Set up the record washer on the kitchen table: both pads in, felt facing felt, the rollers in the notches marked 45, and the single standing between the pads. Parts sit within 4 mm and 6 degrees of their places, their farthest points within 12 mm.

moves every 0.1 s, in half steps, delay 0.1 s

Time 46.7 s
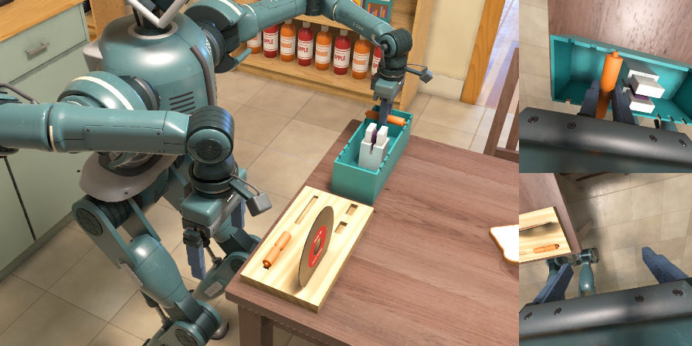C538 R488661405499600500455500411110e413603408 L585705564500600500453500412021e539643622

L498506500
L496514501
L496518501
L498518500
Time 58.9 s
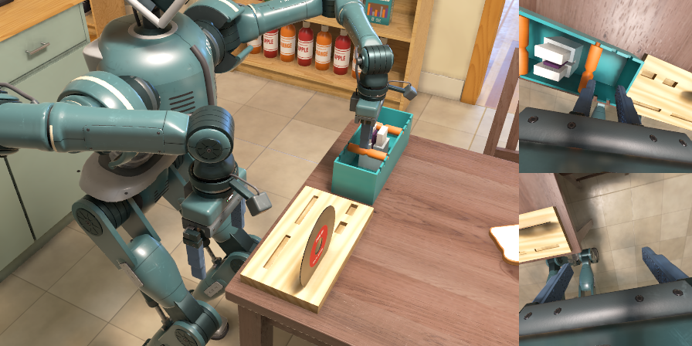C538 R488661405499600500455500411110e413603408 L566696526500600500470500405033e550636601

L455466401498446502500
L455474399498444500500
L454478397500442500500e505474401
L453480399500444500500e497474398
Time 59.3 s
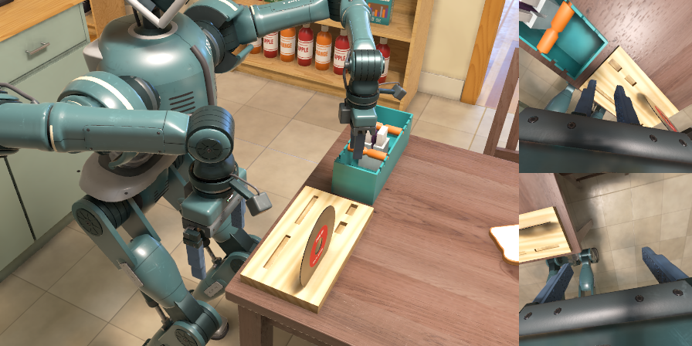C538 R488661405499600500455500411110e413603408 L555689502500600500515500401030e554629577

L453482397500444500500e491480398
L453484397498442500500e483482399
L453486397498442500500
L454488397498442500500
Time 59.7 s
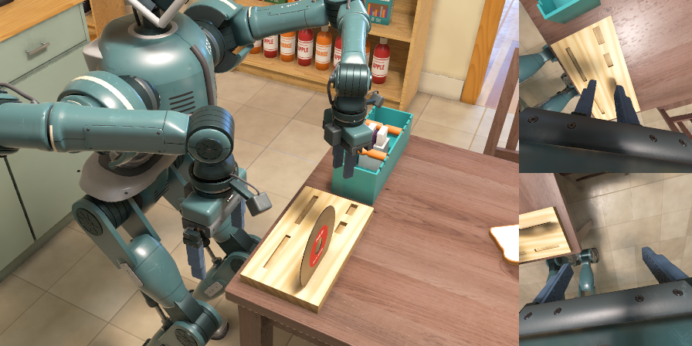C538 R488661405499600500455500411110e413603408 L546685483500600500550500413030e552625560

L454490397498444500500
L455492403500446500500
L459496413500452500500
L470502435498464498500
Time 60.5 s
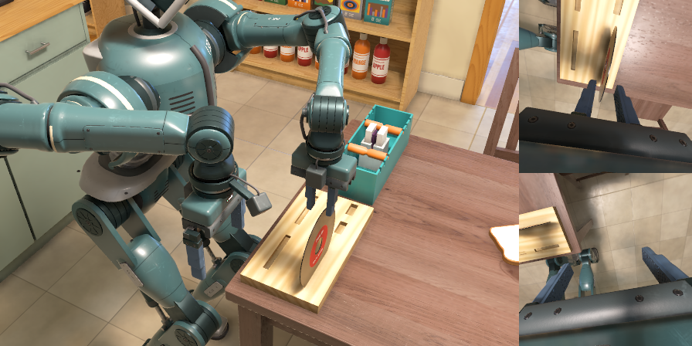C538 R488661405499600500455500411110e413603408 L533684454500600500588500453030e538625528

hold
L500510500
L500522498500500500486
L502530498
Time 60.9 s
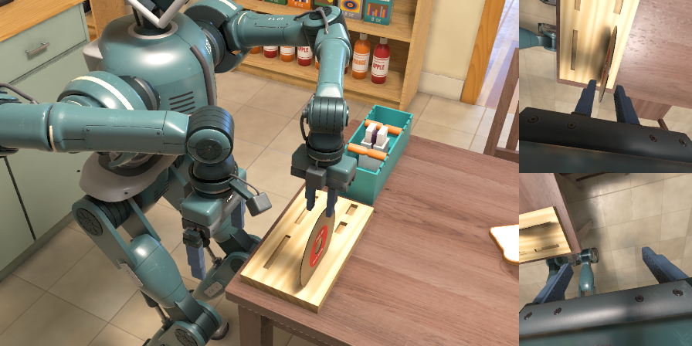C538 R488661405499600500455500411110e413603408 L533686454500600500588500453029e538625528

L502532500
L500530500
L500522500
L500512500
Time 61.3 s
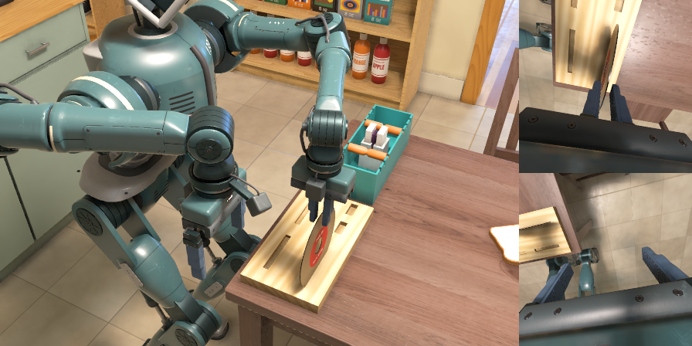C538 R488661405499600500455500411110e413603408 L533693453500600500588500453016e539629528

hold
hold
L500500500500500500484
hold
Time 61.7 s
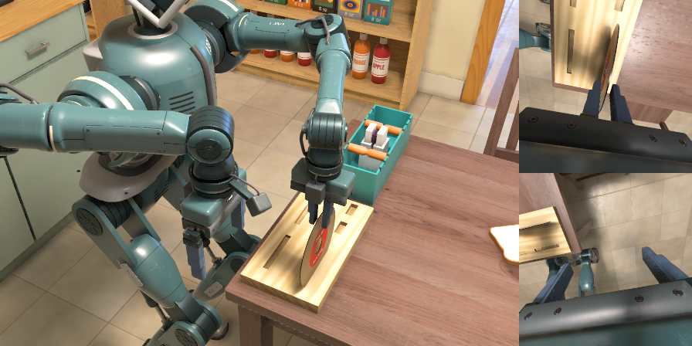C538 R488661405499600500455500411110e413603408 L533693454500600500588500453011e539629528

hold
hold
hold
hold
L500482500
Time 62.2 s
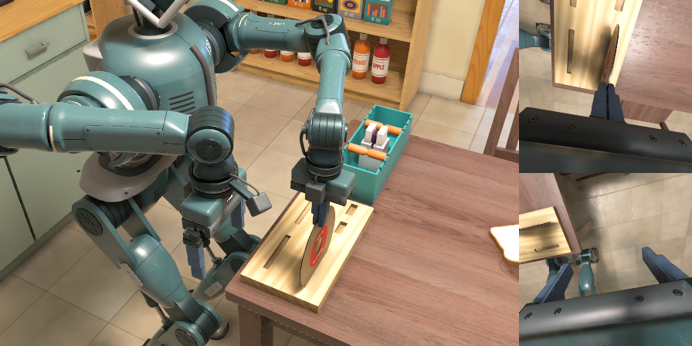C538 R488661405499600500455500411110e413603408 L533693454500600500588500453001e539629528

L500460502
L503442506
L508434513
L522430544
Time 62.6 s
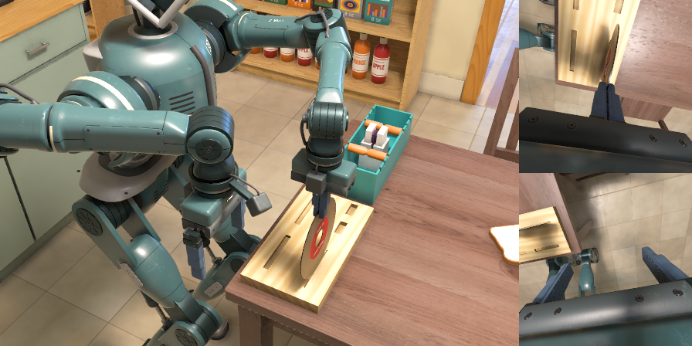C538 R488661405499600500455500411110e413603408 L534684454500600500588500453001e539624530

L534434574e530456573
L544446595e534458592
L548458605e535472602
L550466606
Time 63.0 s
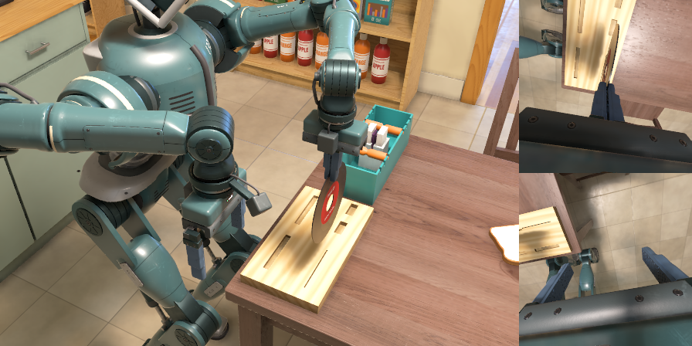C538 R488661405499600500455500411110e413603408 L541671471500600499588500453001e546616549

L550468608
L551472610
L552476610
L553480612
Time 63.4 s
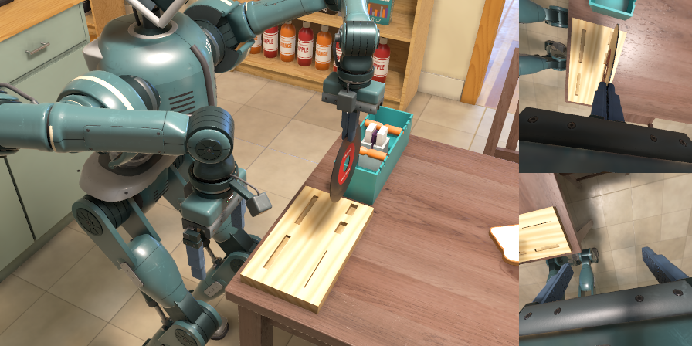C538 R488661405499600501455500411110e413603408 L552665494500600499588500453001e550616572

L552482610e495504599
L553482612502500500500e488506596
L551484610e485512591
L552488610e483518587
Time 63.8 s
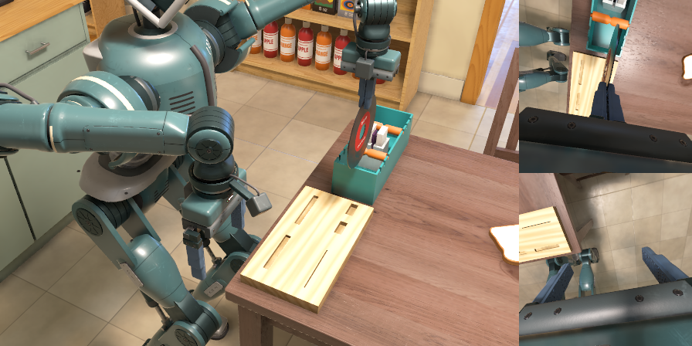C538 R488661405499600501455500411110e413603408 L561661515500600499588500453001e549617588

L553490612e478520581
L550496608
L545502597
L533508570
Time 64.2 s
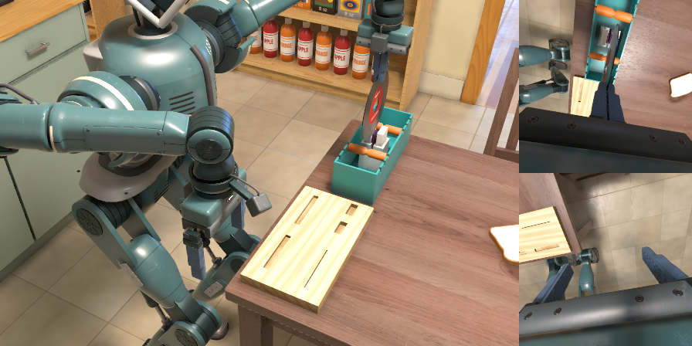C538 R488661405499600500455500411110e413603408 L574660541500600499588500453001e543623609

L522514544
L510510519
L503504506
hold
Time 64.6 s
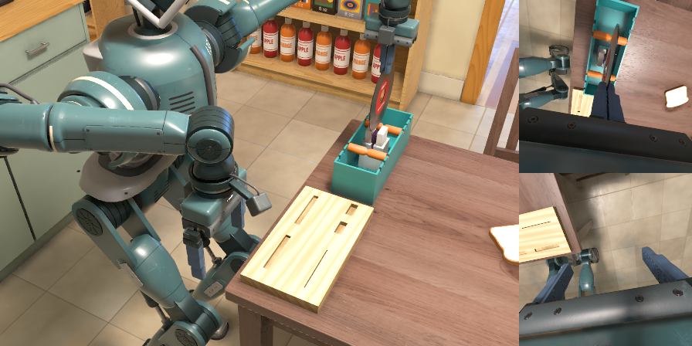C538 R488661405499600500455500411110e413603408 L577662550500600500588500453001e542625613

hold
L498508496
L497518492500502500500
L499522494
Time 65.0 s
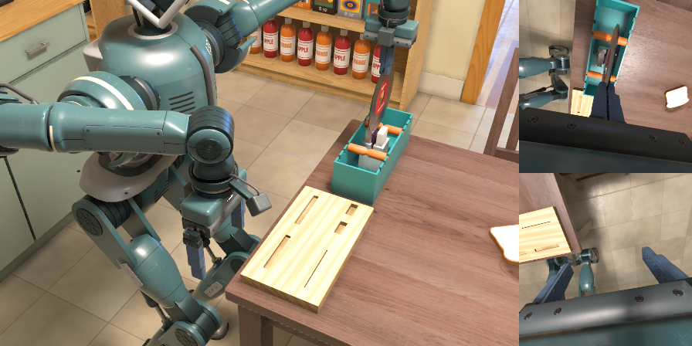C538 R488661405499600500455500411110e413603408 L577663549500600500588500453001e542625613

L500522498
L500520500
L500520500
L500522500
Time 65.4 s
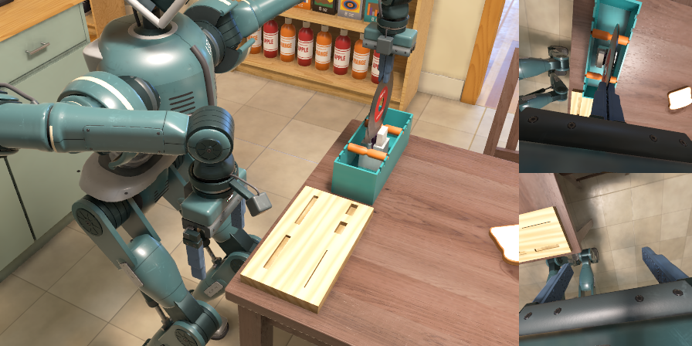C538 R488661405499600500455500411110e413603408 L577668549500600500588500452001e542627613

L500528500
L500532500
L500532500
L500530500e499502504
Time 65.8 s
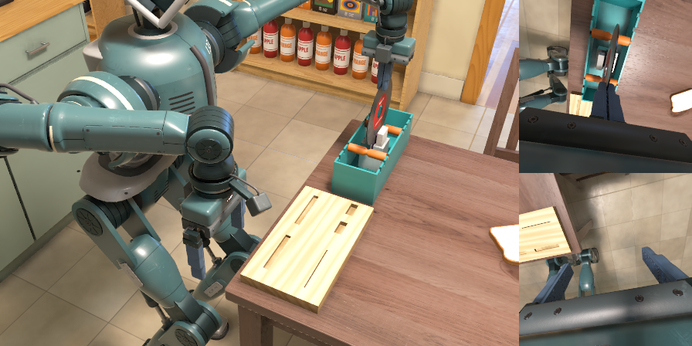C538 R488661405499600500455500411110e413603408 L577673549500600500588500452001e543629614

L500526500
L500516500
L500508500
hold
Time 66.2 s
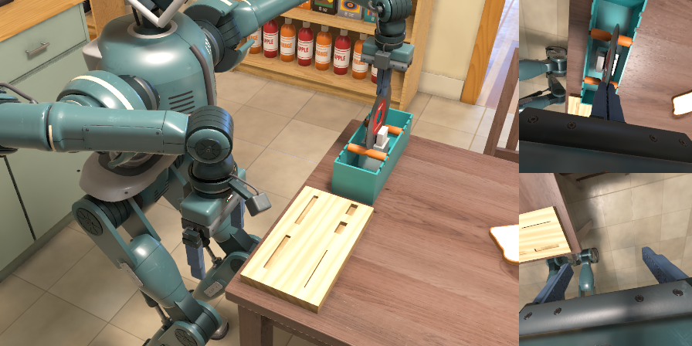C538 R487661405499600500455500411110e413603408 L577676549500600500588500452001e542629615

hold
L500504500
L500502500500500500517
L500500500
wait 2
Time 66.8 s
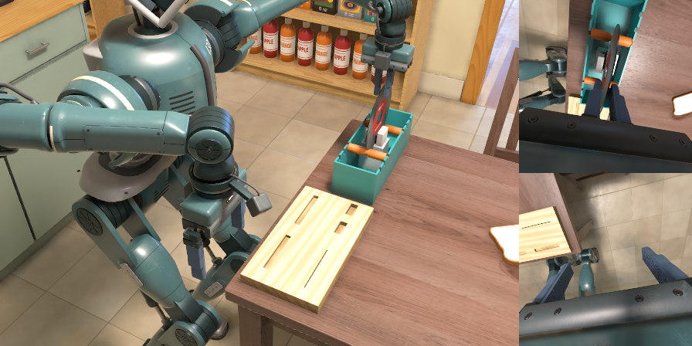C538 R488661405499600500455500411110e413603408 L577676549500600500588500452017e542629615

hold
hold
L500482500
L500460502500500500540
L502438514500500500540
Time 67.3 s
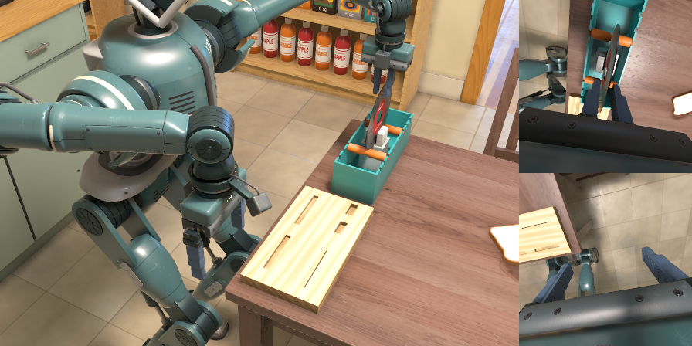C538 R488661405499600500455500411110e413603408 L577675549500600500588500452018e542629615

L503432536500500500537
L502452566
L504482592
L505498602
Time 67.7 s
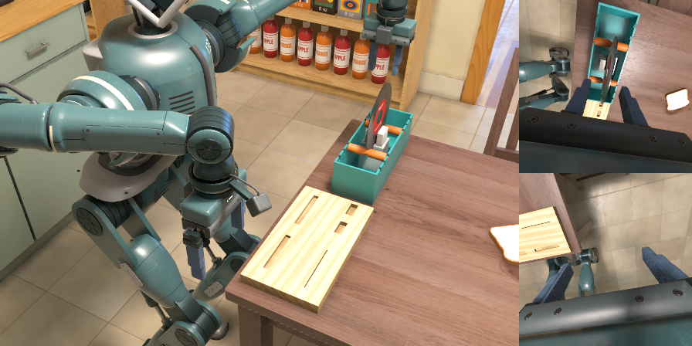C538 R488661405499600500455500411110e413603408 L577663556500600500588500452050e539627618

L504500596
L503500574
L502500548
L503500524
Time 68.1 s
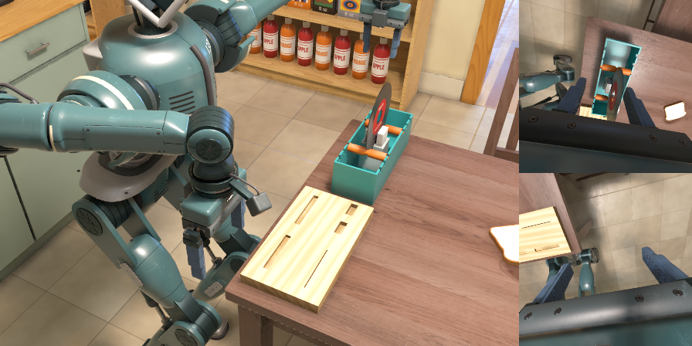C538 R488661405499600500455500411110e413603408 L578662576500600499588500452060e532633629

hold
hold
hold
hold
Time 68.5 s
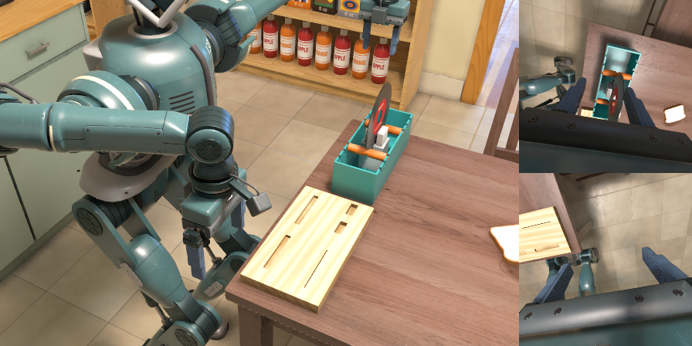C538 R488661405499600500455500411110e413603408 L578662579500600500588500452060e530634630

hold
hold
hold
hold
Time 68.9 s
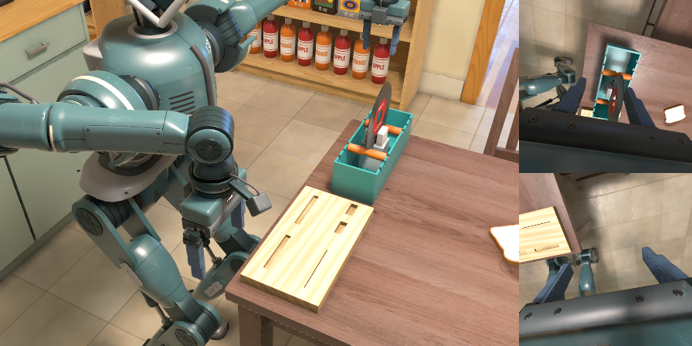C538 R488661405499600500455500411110e413603408 L578662579500600500588500452060e530634630

hold
hold
hold
hold
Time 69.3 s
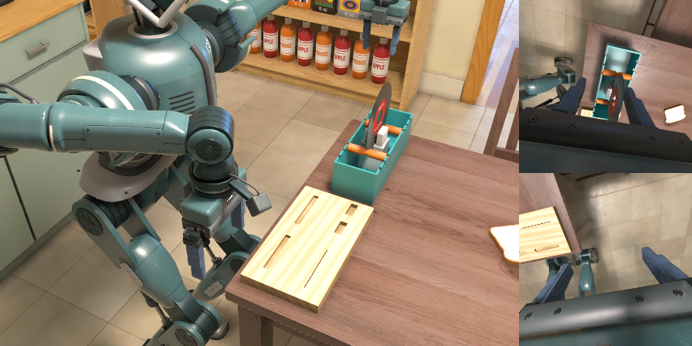C538 R488661405499600500455500411110e413603408 L578662579500600500588500452060e530634630

done
